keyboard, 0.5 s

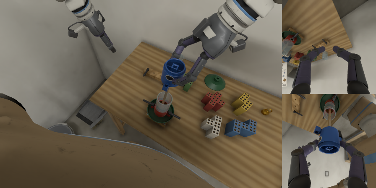R 91 275 232, -46 89 -1, 1 0 -100, 52, tips 0 -34 146, 0 34 146. L -117 361 424, 31 94 16, -45 0 89, 20, tips 0 18 146, 0 -18 146. Base. Head 23 60. Camera 591, 0 87 50, 100 0 0

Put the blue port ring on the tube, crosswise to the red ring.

R> f62 x15
